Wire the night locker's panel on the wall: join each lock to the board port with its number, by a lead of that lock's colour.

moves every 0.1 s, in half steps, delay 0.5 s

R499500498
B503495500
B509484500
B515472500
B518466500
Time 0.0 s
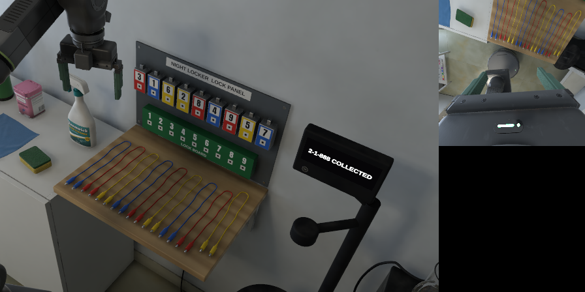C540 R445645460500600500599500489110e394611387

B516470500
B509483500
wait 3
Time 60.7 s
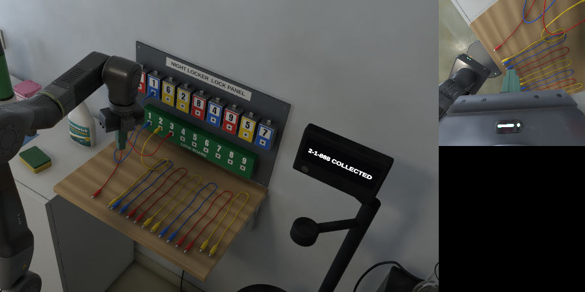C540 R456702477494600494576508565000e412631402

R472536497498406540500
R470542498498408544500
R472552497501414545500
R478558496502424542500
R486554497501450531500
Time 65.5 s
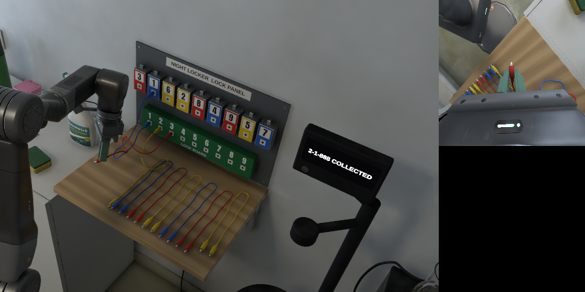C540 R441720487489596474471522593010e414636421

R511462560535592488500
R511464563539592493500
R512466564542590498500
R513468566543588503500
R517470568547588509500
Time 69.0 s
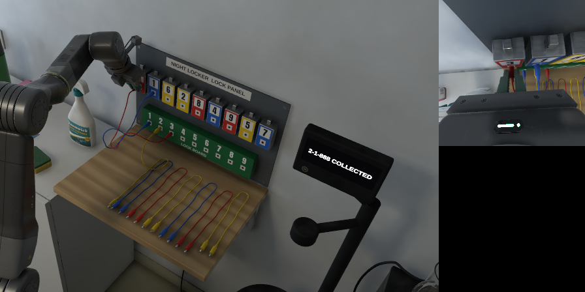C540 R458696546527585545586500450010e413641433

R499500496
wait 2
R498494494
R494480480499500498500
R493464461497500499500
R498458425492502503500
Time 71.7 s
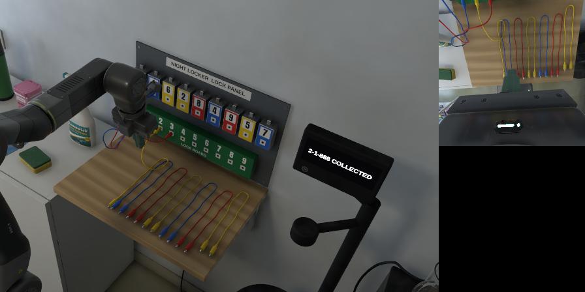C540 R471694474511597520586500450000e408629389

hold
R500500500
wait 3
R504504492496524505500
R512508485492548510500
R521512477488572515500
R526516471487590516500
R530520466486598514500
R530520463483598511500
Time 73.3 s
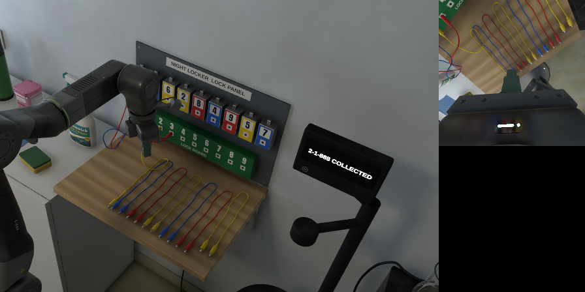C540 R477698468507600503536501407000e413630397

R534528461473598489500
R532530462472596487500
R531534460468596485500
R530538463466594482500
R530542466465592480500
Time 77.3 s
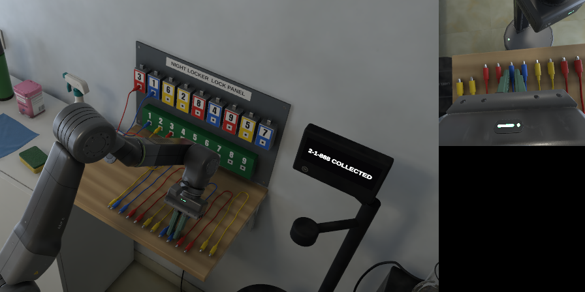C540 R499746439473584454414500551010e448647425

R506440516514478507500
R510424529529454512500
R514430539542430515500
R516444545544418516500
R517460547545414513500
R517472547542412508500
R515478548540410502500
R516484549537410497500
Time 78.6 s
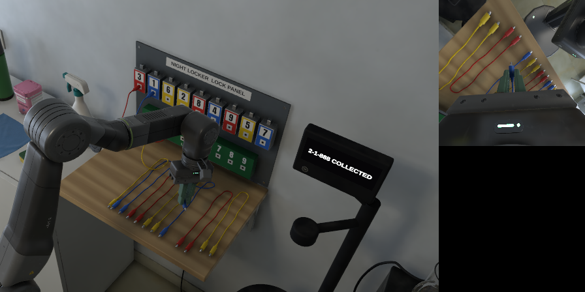C540 R505726455491598483414483452010e437639416

R519500557520408469500
R523502559519410463500
R526504564515412458500
R527506569513416455500
R531510575509420453500
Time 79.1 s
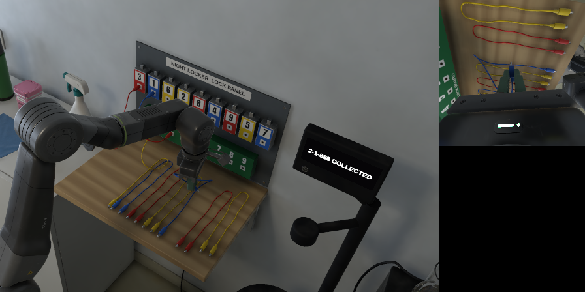C540 R510724470505599509480510402010e434637414

R537514577505430453500
R531514564503456469500
R522514543503482486500
R511506524
R504502509
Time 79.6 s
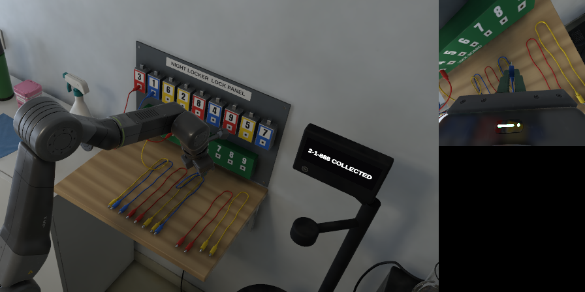C540 R517725487520591535562516423010e435638415

R499498503500500500500
hold
hold
hold
hold
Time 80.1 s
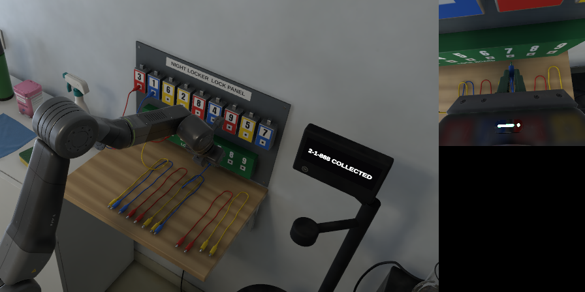C540 R524729501527585546586500449010e440642423

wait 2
R499498503
R502498506
R503498508
R503498508
R505496511
R506496513
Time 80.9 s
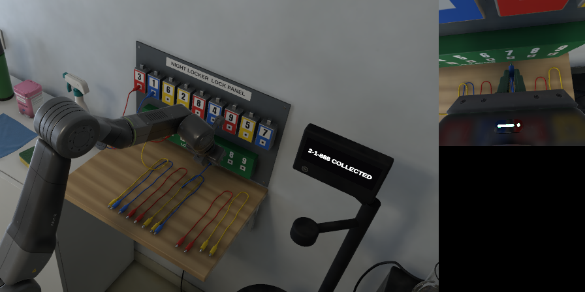C540 R524729502527585546586500449010e440642423

R507498514
R508498519
R508498519
R509498518
R507498514
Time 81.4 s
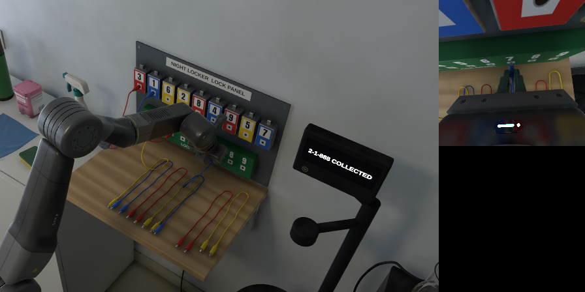C540 R526729504526585545586500449010e442644425

hold
hold
R502498506
R497498499505500497511
R496498498
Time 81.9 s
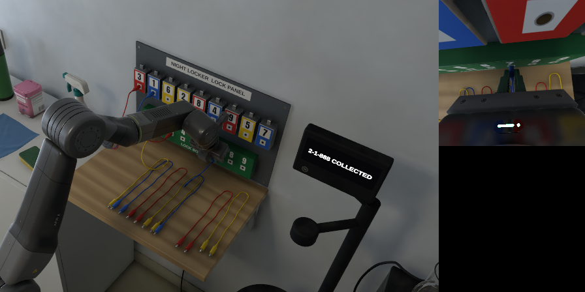C540 R527729506525586544586501449010e443645427

hold
hold
hold
hold
R497494495
R489476483
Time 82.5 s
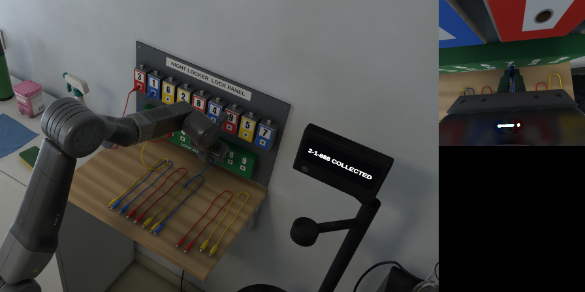C540 R527729506526585545586500449010e443644426

R479456468497498499500
R463434445492498503500
R448424426488498508500
R438422411485500510500
R432428406483500511479
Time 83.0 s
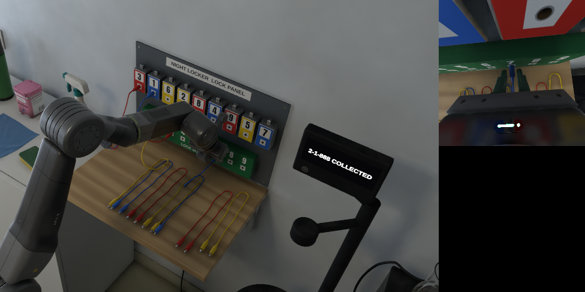C540 R526728505526585546586500449021e442644426

R430434402481500511500
R427438402481500511500
R431444407481500511500
R437452417481500511500
R453466437484502508500
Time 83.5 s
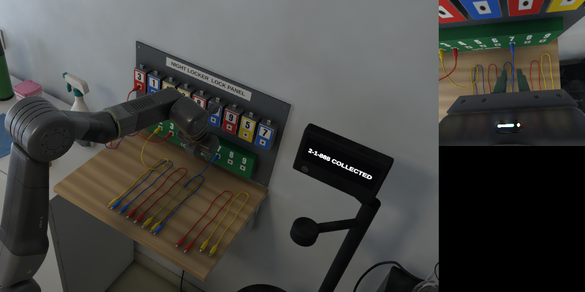C540 R513709485521591537587501450021e428634409

R469476458488502508500
R484488479
hold
R497500499
hold
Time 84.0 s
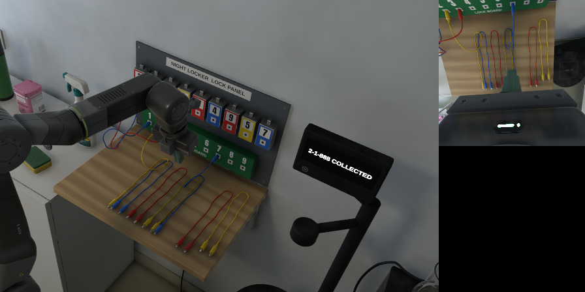C540 R497696464514596523587500450000e417630396

hold
R501502494496522505500
R507508488493548512500
R511514481489572517500
R514518474486588519500
R517518472485596517500
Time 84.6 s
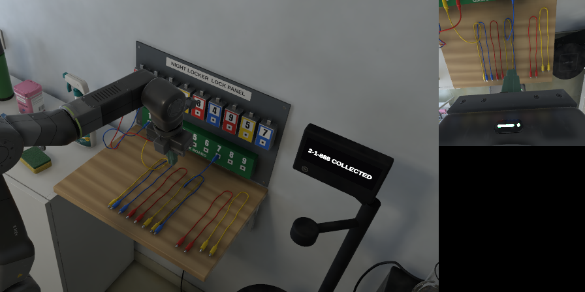C540 R495694460511597519586500450000e414630394

R519520471483600514500
R518522469479600509500
R518522469477600506500
R518524469478598503500
R520524469476598499500
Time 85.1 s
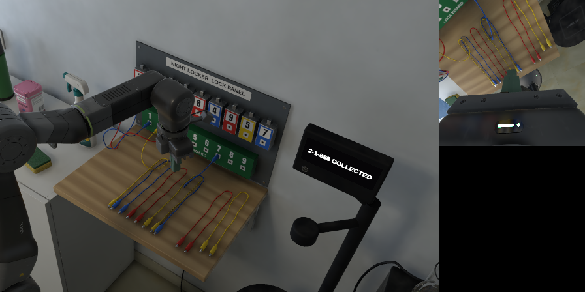C540 R498698455505600504536502407000e420631399

R518526469472598494500
R518528469470596491500
R518530469468596488500
R518532469466594484500
R518538469465592480500
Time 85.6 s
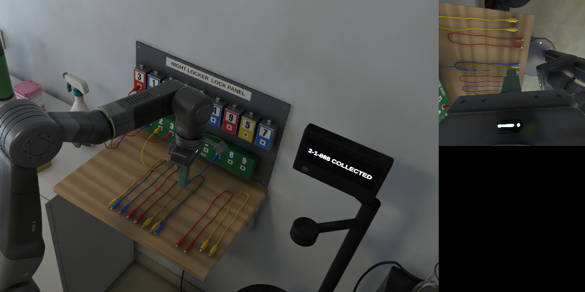C540 R503704448495599486457485411000e428633406

R516542470463590477500
R514550474462586475500
R512556478463576477500
R508554483476550485500
R503544491489524491521
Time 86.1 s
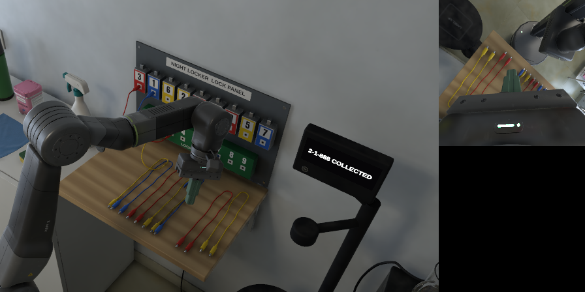C540 R508712440483593467404477483000e439638413

R499526496497508495500
R497512499
R499504498500500500500
hold
hold
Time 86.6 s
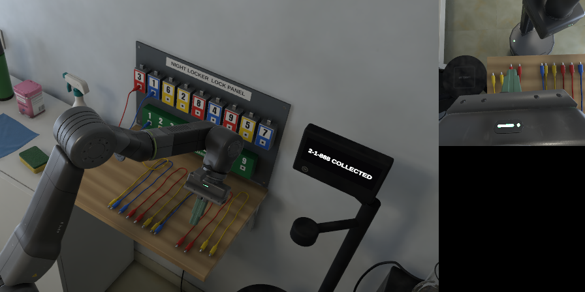C540 R512726434474585454412498548000e450645420

hold
hold
R496520498
R497544495
R497554492498502501500
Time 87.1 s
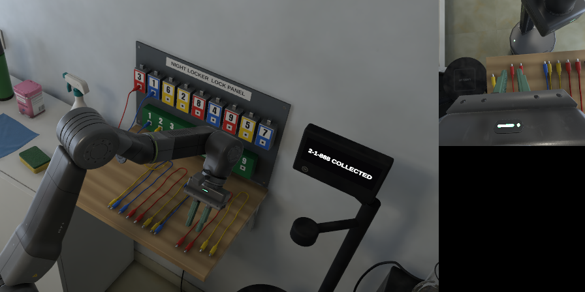C540 R512729434474585454413500550021e451646421

R496552491
R496546493
R497536495
R497524495
R497516495
R496510498
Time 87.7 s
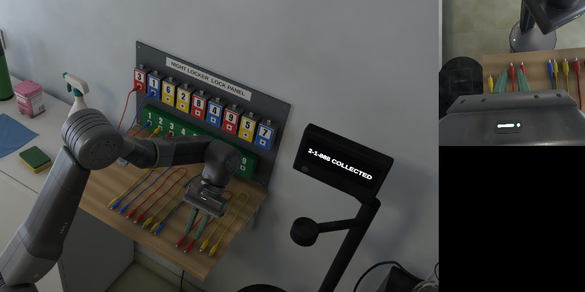C540 R512738433473584454414500550021e453647422

R497506499
hold
R499500498500500500479
hold
hold
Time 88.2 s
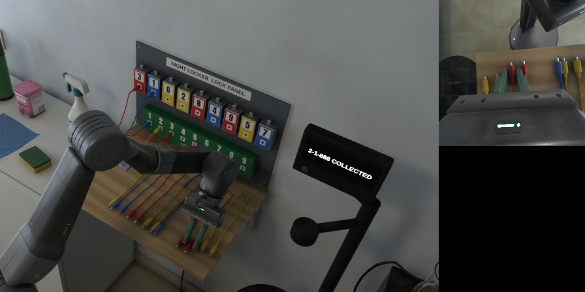C540 R511746432473584454414500550021e456649424

hold
hold
hold
hold
hold
R500470507507492503500
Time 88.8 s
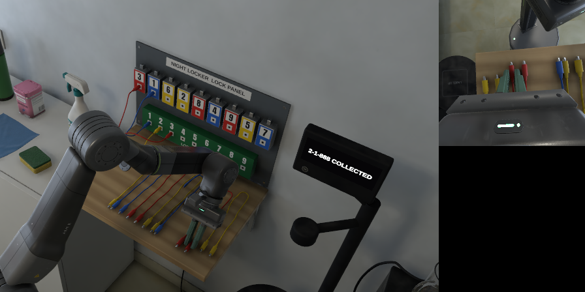C540 R511746432473584454414500550010e456650424

R506440516516478506500
R513424527531454513500
R519430535541430518500
R522444540547418517500
R522458543548414514500
R522470543544412509500
R523478545541412504500
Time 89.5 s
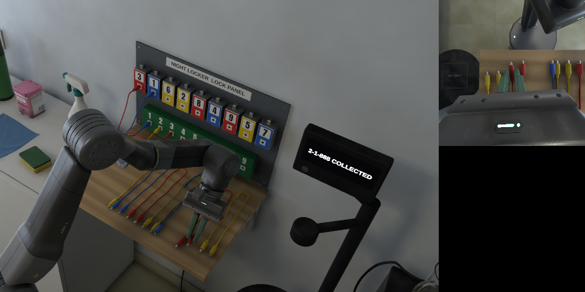C540 R513738434475587458408493540010e454648422

R523484545538410499500
R523488545536408493500
R524492547533408488500
R525494548531408482500
R526496550528408477500
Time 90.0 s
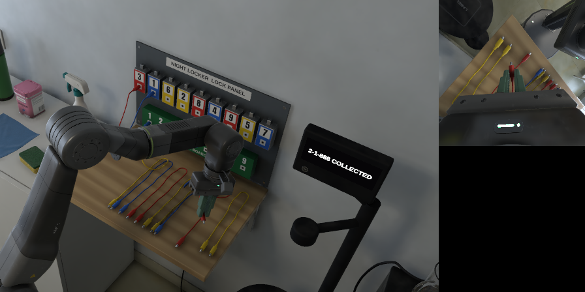C540 R519726447489598484414482452010e447642416

R526498550525408473500
R528500553521410467500
R531502557518412462500
R531504561514412457500
R533508564512414453500
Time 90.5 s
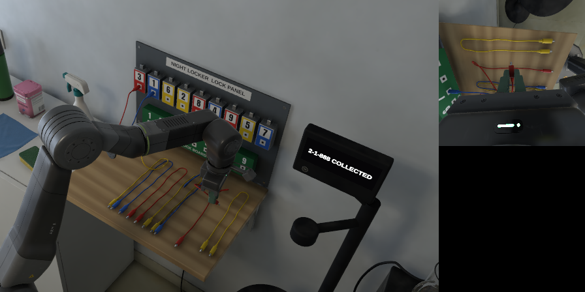C540 R526724458502600508472508404010e445641414

R538512571508420451500
R542514573507432452500
R534514562505458468500
R522510543502482484500
R511506524
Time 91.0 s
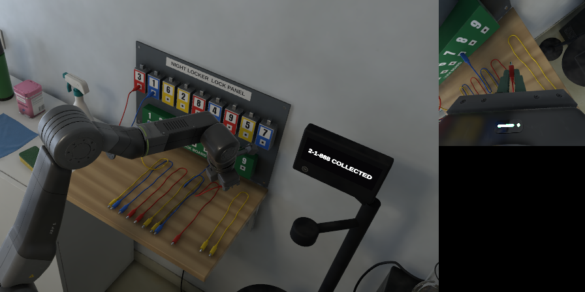C540 R534725474518593533555518419010e445641414

R505502511
hold
hold
R499498498500498500500
R499498498
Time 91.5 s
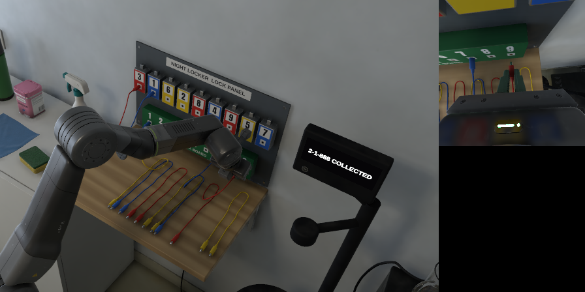C540 R543729489527585546586500449010e450645420

hold
hold
hold
R501496502503500498500
R503496505
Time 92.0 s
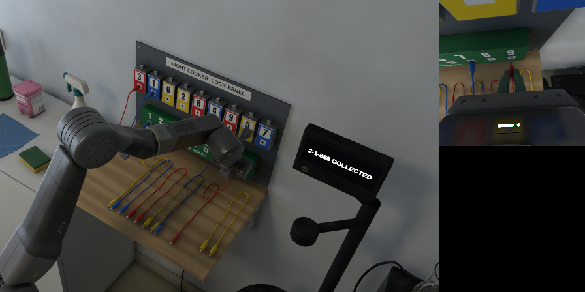C540 R544729490526585546587500450010e451646422

R504498507503500498500
R506498508
R507498510
R506498513
R506498516
R508498519
R509498518
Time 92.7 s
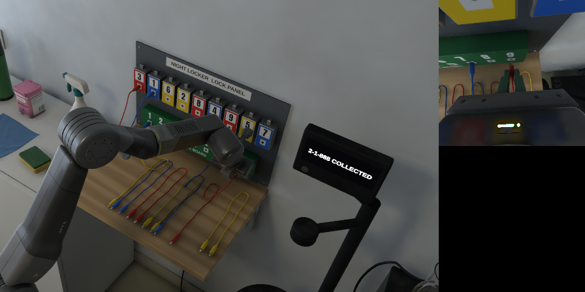C540 R545729491527584547587500450010e452647422

R509498518
hold
hold
hold
R502500506
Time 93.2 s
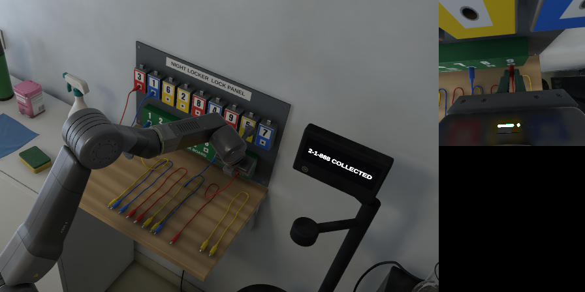C540 R546729494527584547587500450010e454649424

R496500498503500498511
hold
R496500498502500499500
hold
R494492494
R484472484500500500500
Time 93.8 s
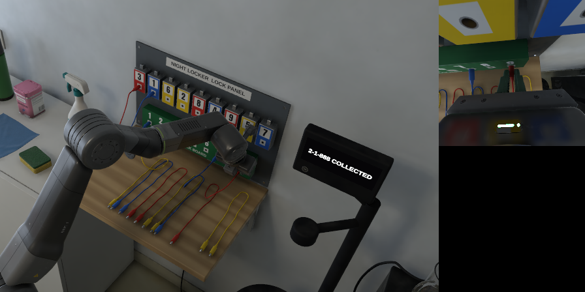C540 R546729494527584546587500450010e454649424

R467450469497500502500
R439430452493498507500
R411422439488496511500
R393422434485496510500
R385430435483498511479
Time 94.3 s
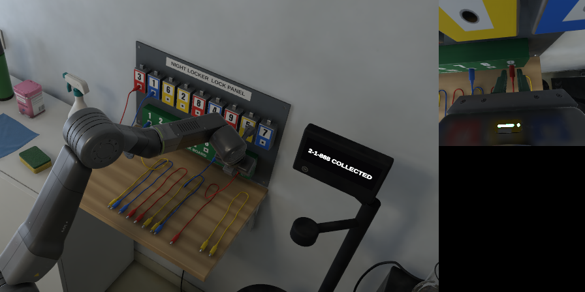C540 R546729494527584547587500450021e453648424

R381438437482498512500
R380442439479500512500
R382446442478502510500
R391452448479502509500
R416466460483502507500
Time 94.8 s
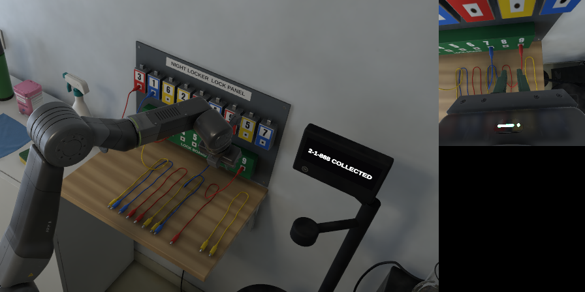C540 R529712481521589541587501451021e438637412

R443478473487502506500
R472490487
hold
hold
hold
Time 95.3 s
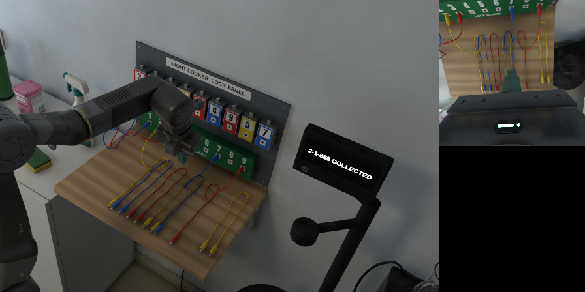C540 R498697466513596525587501451000e417630396

hold
R494502499497522507500
R491506497493546514500
R486512497491568518500
R484516494487582521500
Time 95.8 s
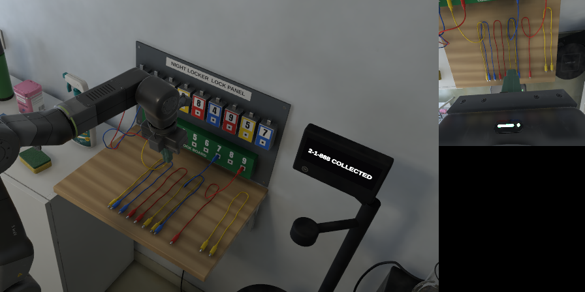C540 R491694462511597520587500450000e413630393

R480520492483592518500
R480520492479594516500
R478522493479594512500
R478522493478594507500
R478524493475594502500
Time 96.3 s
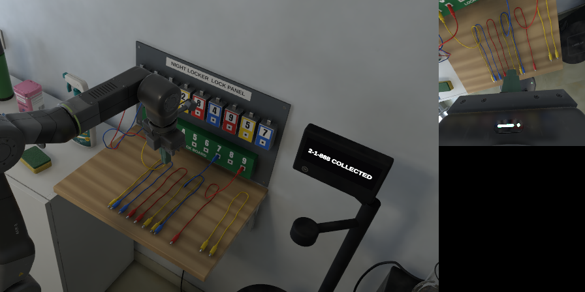C540 R489696462506599511562505421000e415630396

R480524492472594497500
R480528492469594494500
R478528493469592489500
R478530493468590485500
R480532492467590479500
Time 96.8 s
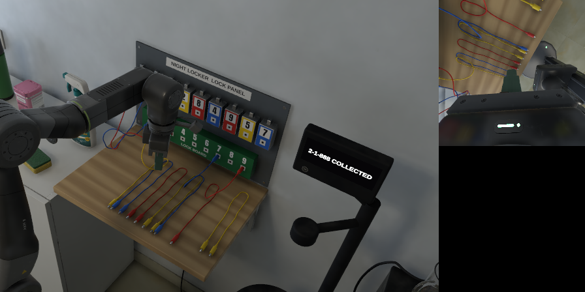C540 R485702460497600493489492401000e419631402

R480538492464588476500
R480544492464584471500
R483552492466578470500
R486558493468570471500
R489552495478546478500
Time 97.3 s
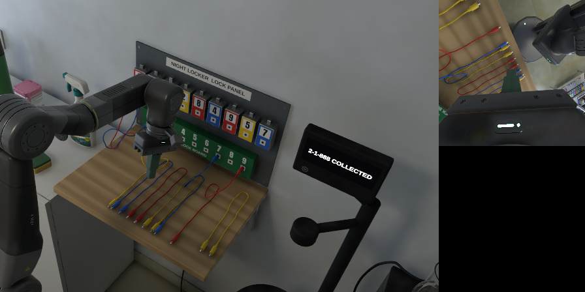C540 R479709458488595472418475448000e423634410

R493542497491520489522
R496526498498506497500
R499512498
hold
R499500498500500500500
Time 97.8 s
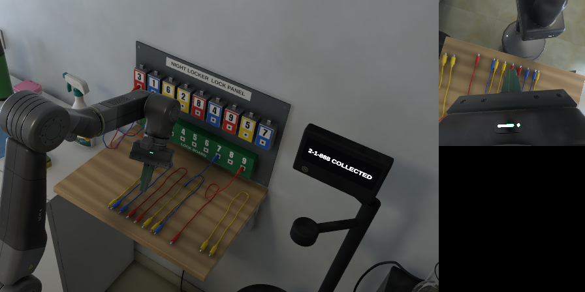C540 R475722456483586453403494524000e427637420

hold
hold
hold
R497520495
R497544492500502500500
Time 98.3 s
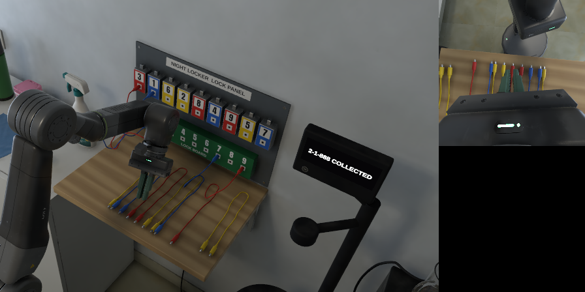C540 R474729456482585450406500533016e429639423

R496556491
R496552491500502500500
R497544492500502500500
R498536494
R497526495
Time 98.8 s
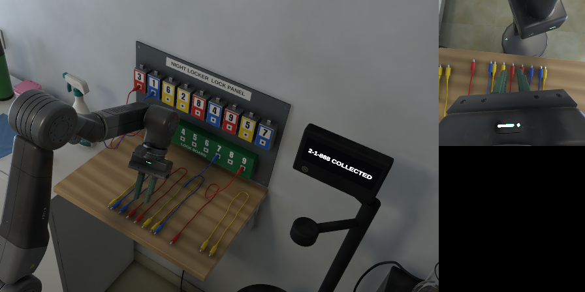C540 R474732456482585450406500534022e429639424

R497518495
R498510497
R499506498
hold
R497500499500500500478
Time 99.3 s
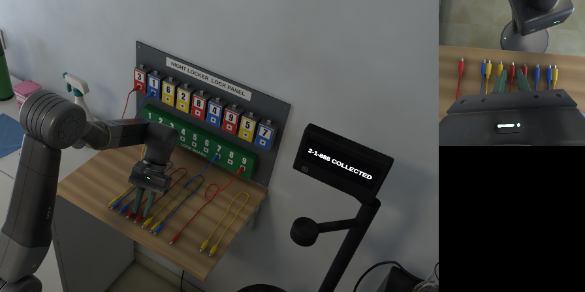C540 R474745454481585450406500535022e432642428

hold
hold
hold
hold
R499500498
hold
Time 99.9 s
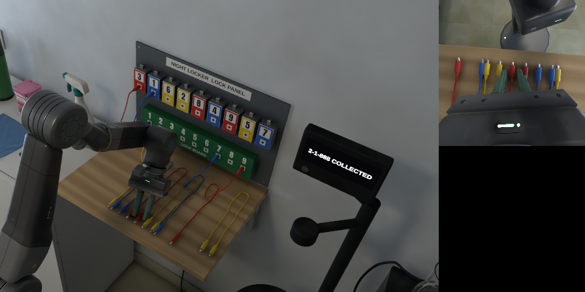C540 R474746454481585450406500535022e433642429

hold
R506466506506490506500
R514434514518474512500
R527420523533450521500
R541428528545428528500
R549444530548416525500
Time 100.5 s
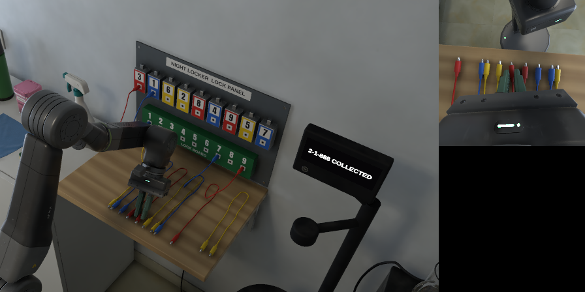C540 R474746454481585450406500535010e433642429

R553460532549410520500
R556474533547408512500
R557480532547406505500
R559486530544404497500
R560490532541402489500
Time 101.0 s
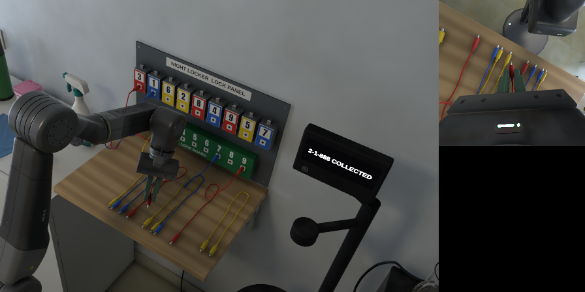C540 R481730459484593466402480491010e430638421

R562494535537402483500
R563496537534404475500
R566500538529404468500
R567500539527406461500
R568504544522408454500
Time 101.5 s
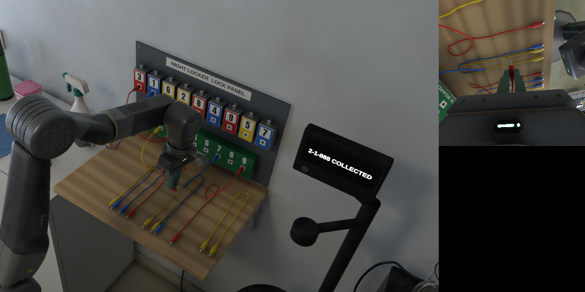C540 R497724468494600498448495415010e431637415

R571506549518410447500
R572512558510416443500
R569516564507426445500
R553516558503452462500
R535512542502480482500
